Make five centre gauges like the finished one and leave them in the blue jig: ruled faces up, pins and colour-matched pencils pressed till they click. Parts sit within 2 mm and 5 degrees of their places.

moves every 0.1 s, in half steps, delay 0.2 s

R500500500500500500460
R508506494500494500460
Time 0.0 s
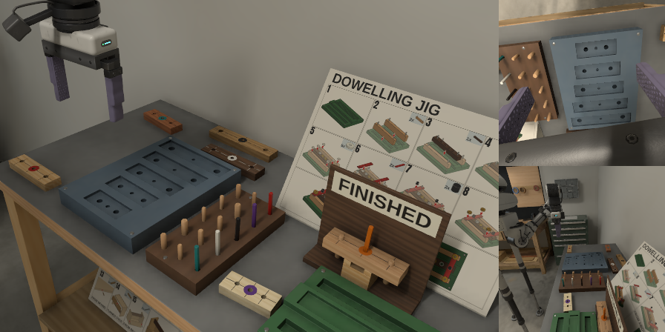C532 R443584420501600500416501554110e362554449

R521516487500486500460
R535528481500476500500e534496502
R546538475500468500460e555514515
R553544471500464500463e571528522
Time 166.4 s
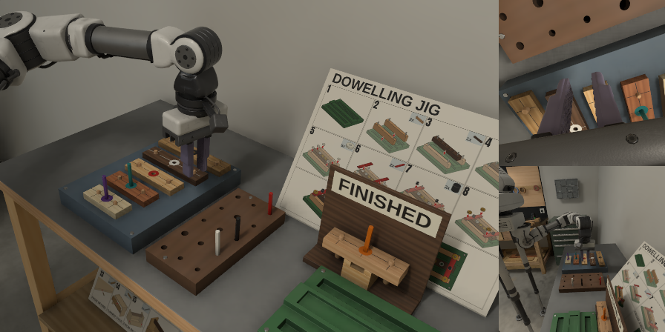C532 R488623436499600501427500432022e405575466

R606510483500514497500
R600510483500514497500
R583510486499510499500
R564510489
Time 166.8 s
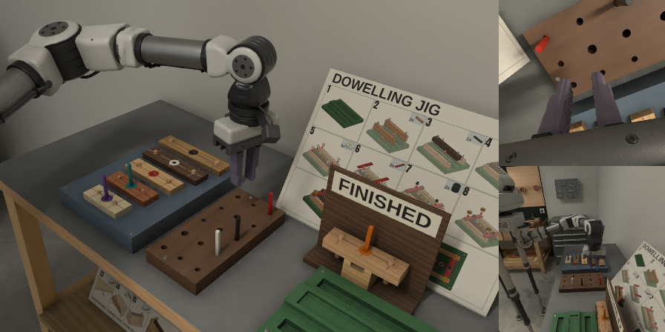C532 R510625432499600500421499439022e425577459

R535508495500502497500
R516504498
hold
hold
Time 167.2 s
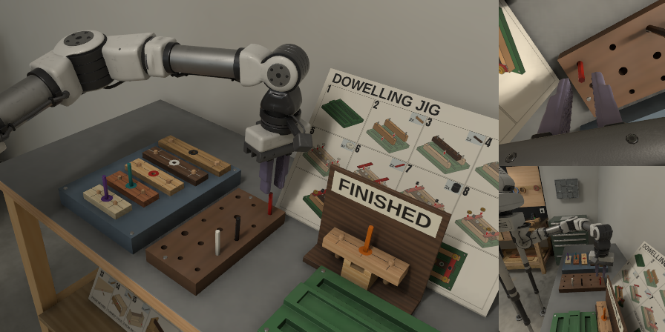C532 R519626431500600499419500441022e433578455

hold
R499520501
R497536500
R497542500
R499534501
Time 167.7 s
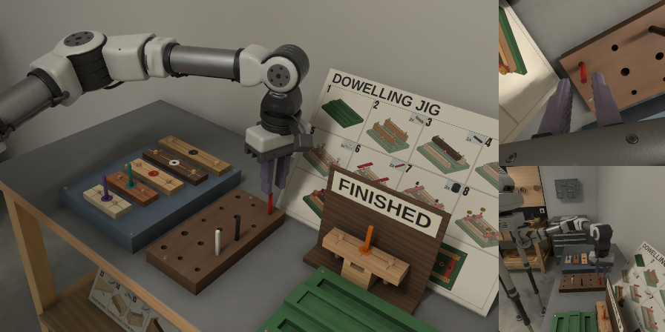C532 R519629431500600499419500441022e432580456

R499520501
hold
R500500500
R500500500501500501478
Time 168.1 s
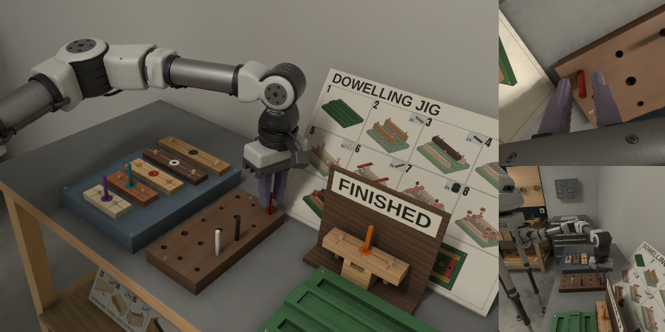C532 R519635431500600499419500441022e432582457

hold
R500500500500500500500
hold
hold
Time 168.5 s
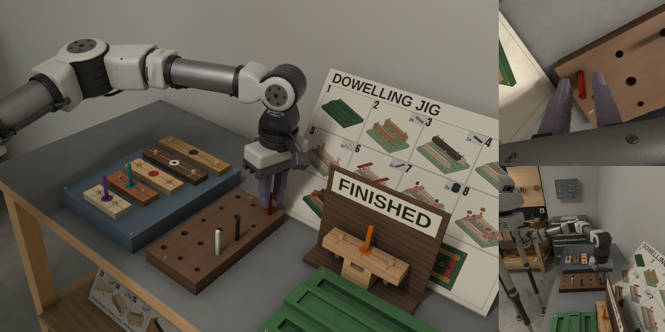C532 R519635431500600500419500441022e432582457

hold
hold
hold
R499492499
R499482499
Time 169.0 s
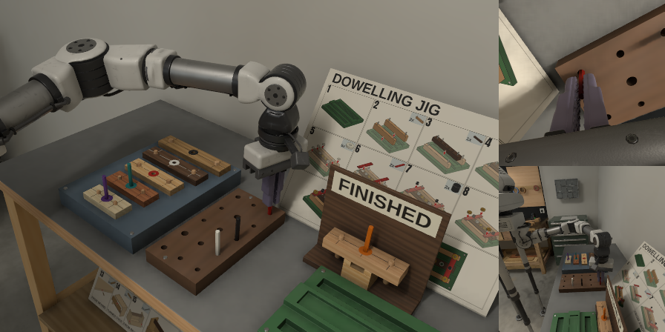C532 R519635431500600500419500441006e432582457

R500466497
R497456500
R477462509
R452478520
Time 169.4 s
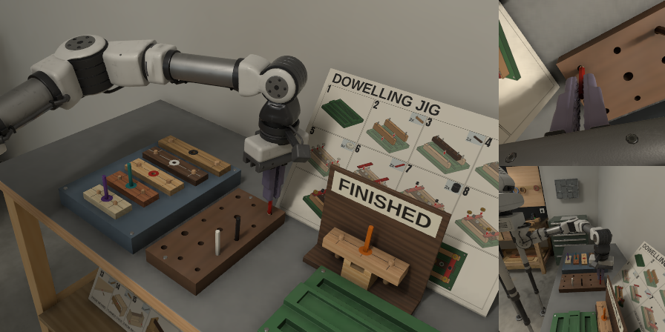C532 R519628431500600500419500441006e432579456

R431486528
R417486531
R408486534
R406486536
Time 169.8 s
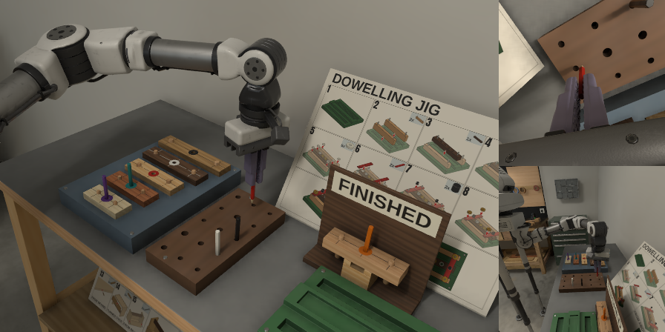C532 R506625436500600500419500441006e420577462

R406486536e407502526
R406488536
R406488536
R406486536
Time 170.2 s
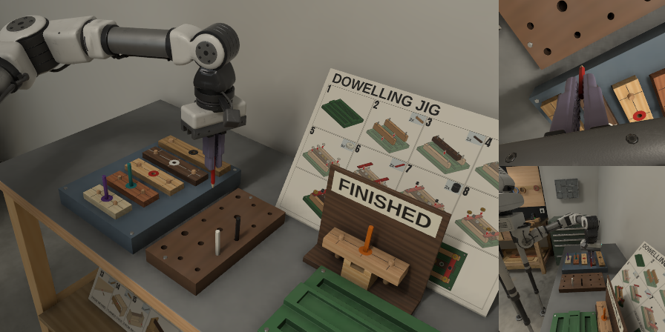C532 R486622443500600500419500441006e400577468

R407488535
R415492532
R432504526
R451512519
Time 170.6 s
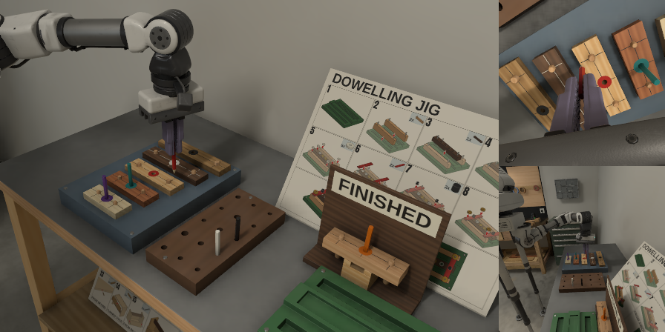C532 R467620451500600500419500441006e379577469

R472512512
R490508504
hold
hold
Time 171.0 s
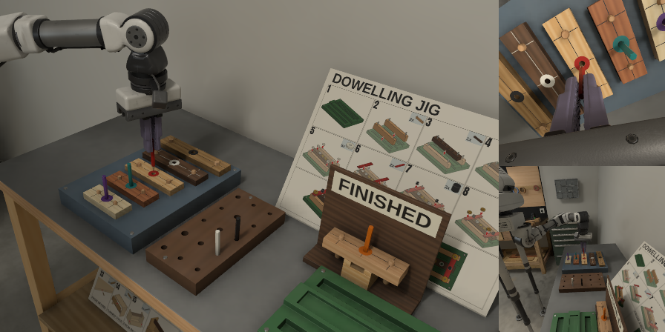C532 R460622453500600500419500441006e372579468

hold
R500506500
R500514500
R500522500
R500524500
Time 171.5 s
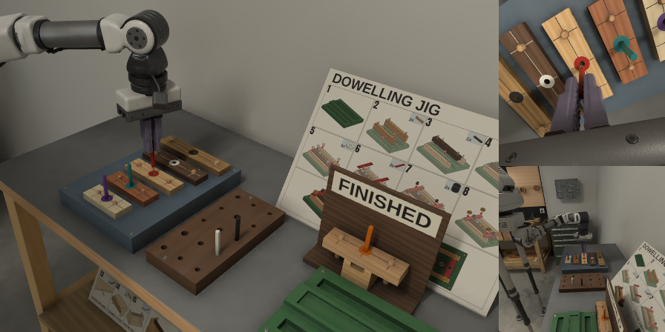C532 R460623453500600500419500441006e372580469

R501528499
R501528499
R500530500
R500530500
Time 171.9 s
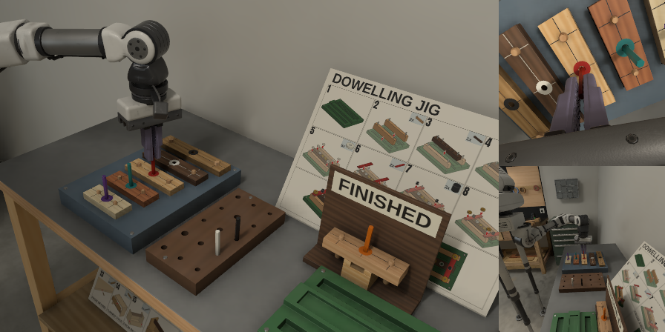C532 R460628453500600500419499441006e372582469

R500538500499500499500
R500542500
hold
hold
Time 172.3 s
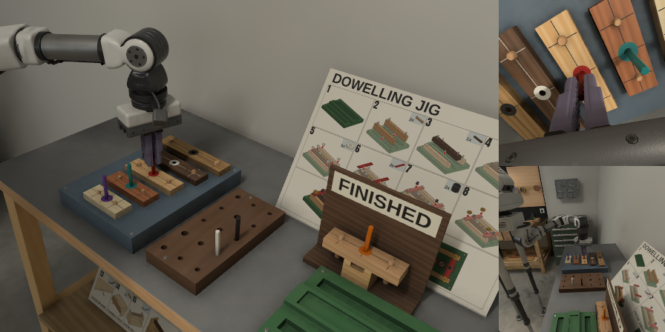C532 R460629453501600500419501441006e371583469

R501520501
R501506501499500501512
R500502500
hold
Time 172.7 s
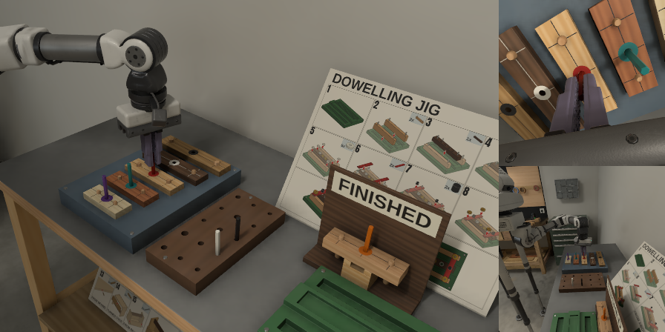C532 R460629453501600500419500441006e372583469

R500502500
hold
hold
R500474500
R503452497500500500504
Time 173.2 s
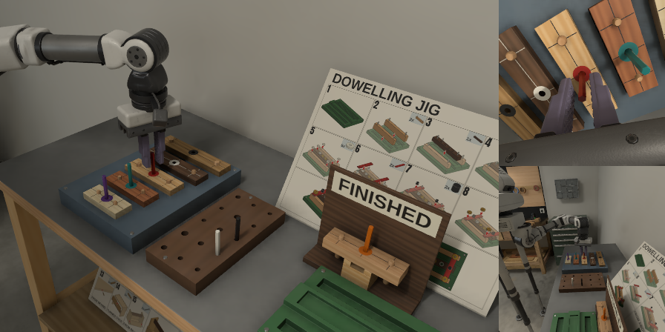C532 R460630453500600500419500441018e371583469

R517454477500498500500
R533474452500494500500
R552492427500490500500
R561504414500486500500
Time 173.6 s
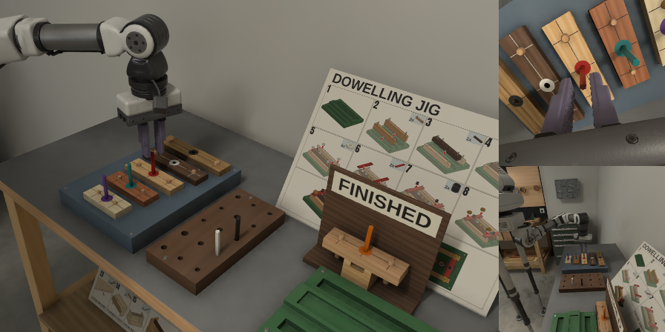C532 R462622450501600500420500440018e376578469

R564508406500486500500
R565508405500486500500
R565508405500486500500
R565508407500486500500
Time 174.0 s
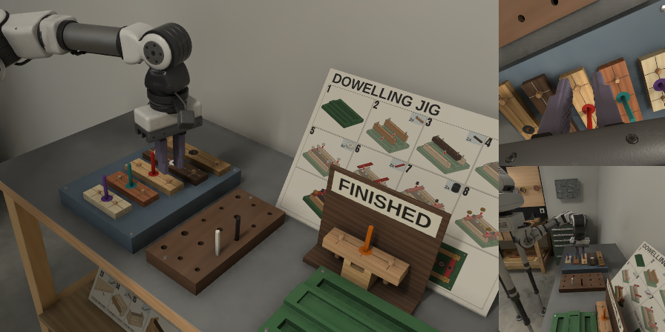C532 R475622432500600500426500433022e395573467

R564510409500484500500e600492472
R561508412499484499500
R551510424499488499500
R539508443
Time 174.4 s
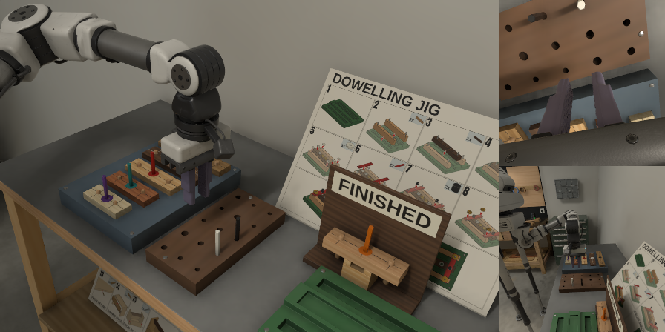C532 R488624412500600500434500425022e416570461

R524508467500498500500
R510504487
R501502499
hold
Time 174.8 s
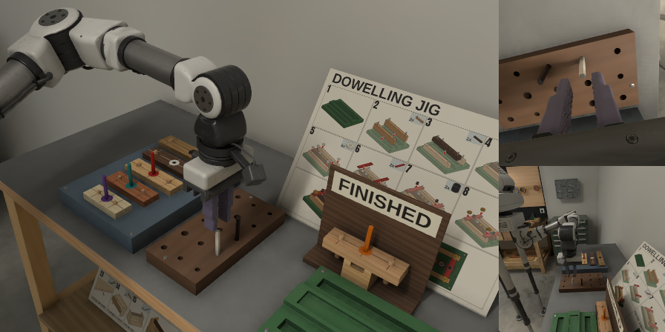C532 R496626402500600500437500422022e424570457

hold
R500520500
R499538499
R499544499
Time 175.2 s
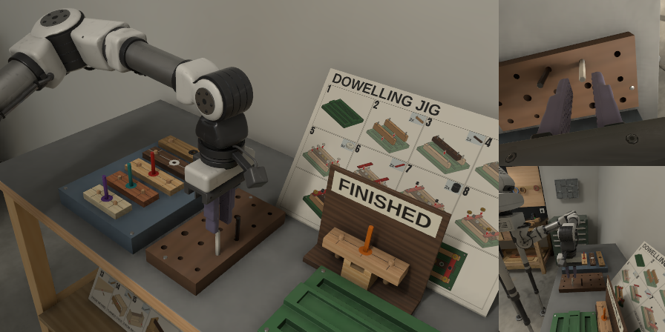C532 R496626402500600500437500422022e424571458

R500536500
R500522500
hold
R500500500
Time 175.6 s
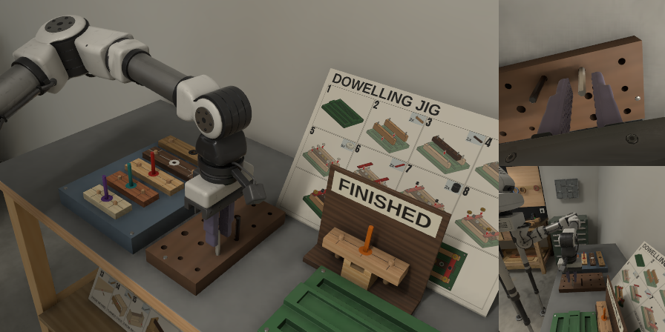C532 R496634402500600500437500422022e425574458

R500500500500500500478
hold
R500500500
hold
hold
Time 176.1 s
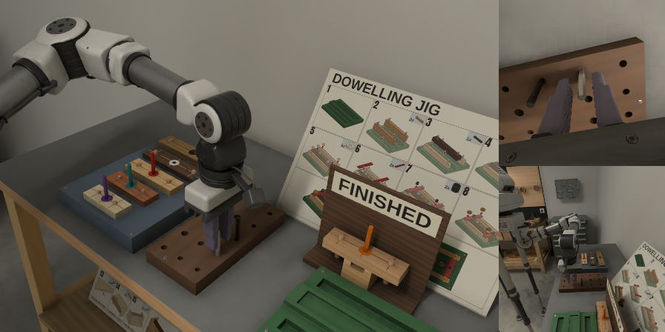C532 R496635402500600500437500422018e425574458

hold
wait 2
R500492500
R500482500
R500466500
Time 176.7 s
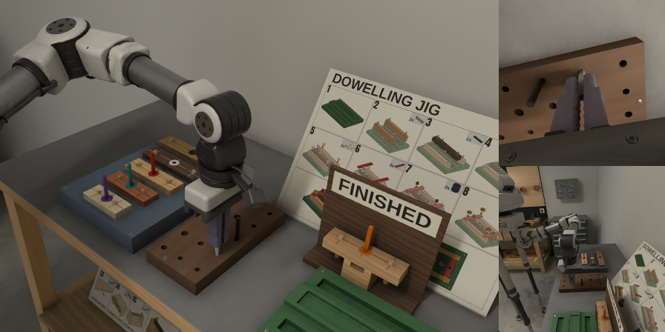C532 R496635402500600500437500422006e425574458

R497458506
R489464526
R479478550
R470486574
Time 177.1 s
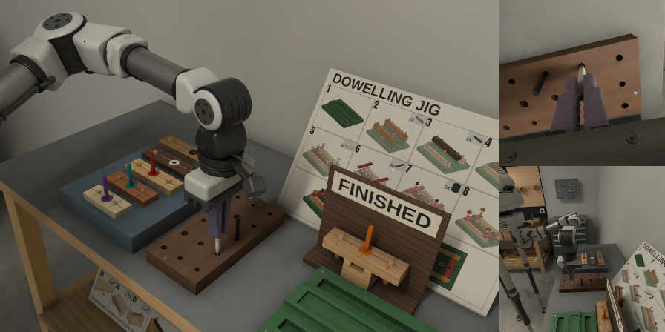C532 R495628403500600500437500422006e423570458

R464488588501500501500
R460488595
R457488598
R457488601501500501500
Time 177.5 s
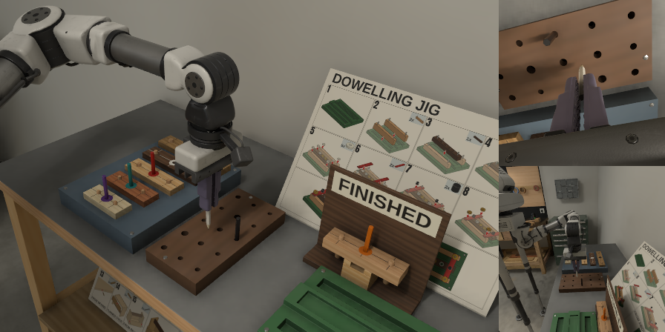C532 R489624419500600500437500422006e408571464

R459488599
R459488599
R459488599501500501500
R459488597
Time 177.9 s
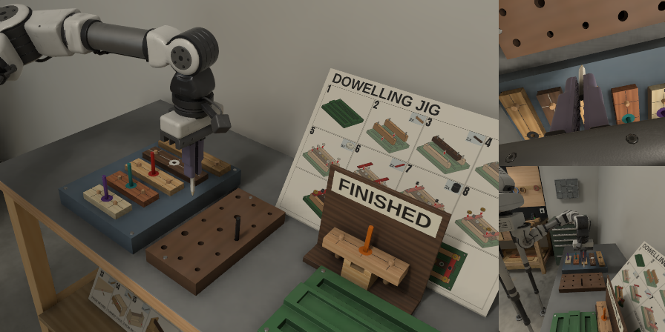C532 R480622440499600501437500422006e393572467

R463492590503500503500
R470502574
R478510554
R488512530
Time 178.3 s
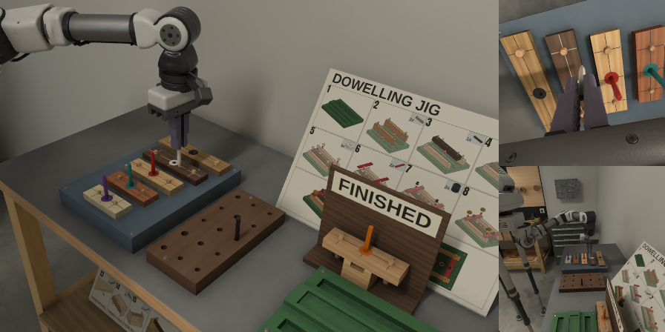C532 R471620459498600502437500422006e383574468

hold
R499504501
hold
hold
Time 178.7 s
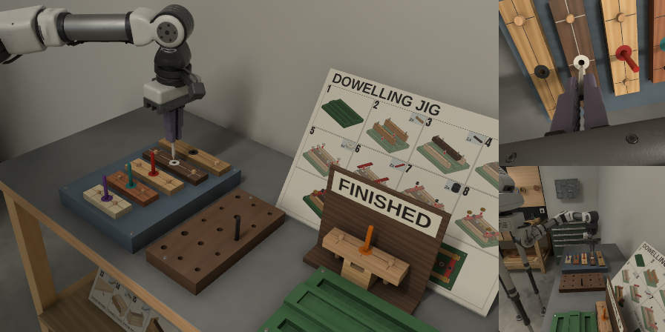C532 R469622465498600502437500422006e381575468

hold
R503506500
R503514500
R503522500499498499500
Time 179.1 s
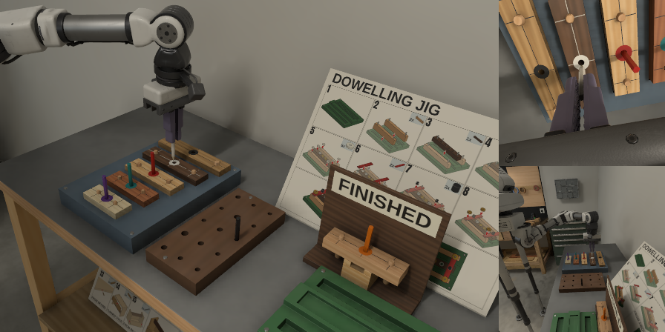C532 R469622465498600502437500422006e381575468

R500526500
R500528500500500500500
R500528500
R500532500
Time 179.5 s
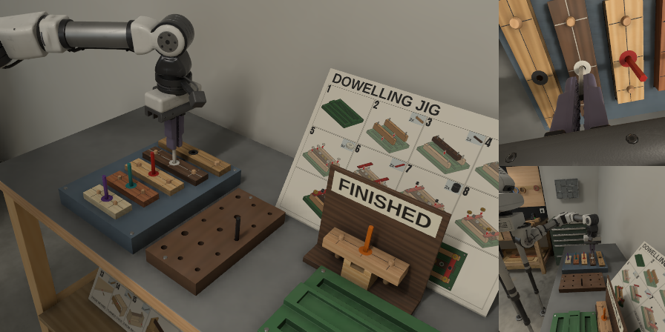C532 R469627465498600502438500422006e381578469

R499534499
R500542500
R500546500
hold
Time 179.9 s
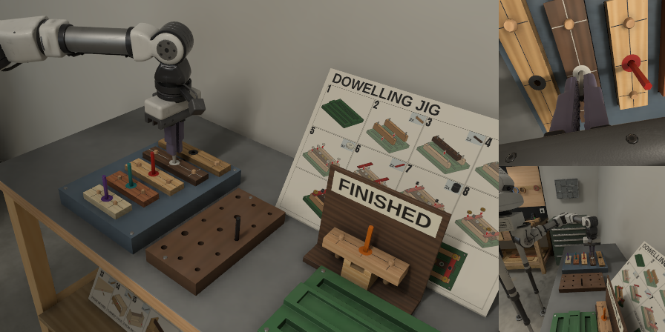C532 R469629465499600503437502422006e381579469

hold
R499524501
R499506501496500501512
R499502501
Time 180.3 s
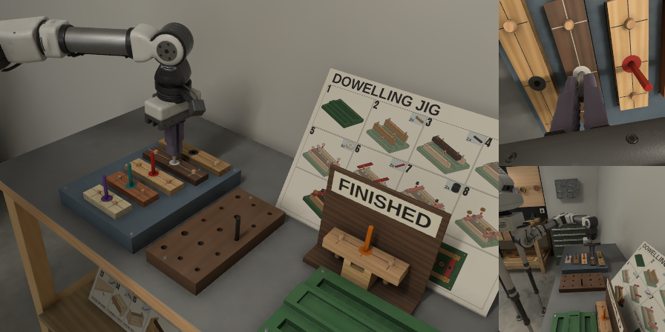C532 R469629465499600503437502422006e381579469

hold
hold
hold
hold
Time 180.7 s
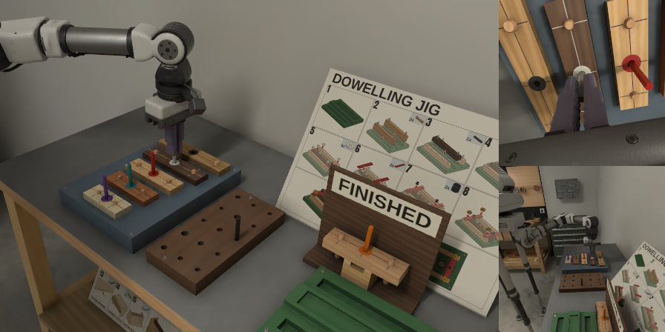C532 R469629465498600502437500422006e380579469

hold
hold
hold
hold
R500476500
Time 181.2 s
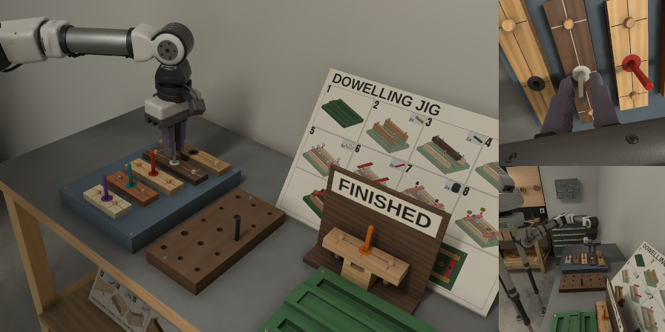C532 R469630465498600502437500422018e380579469

R503456497500500500504
R513456481
R525472463
R538488444
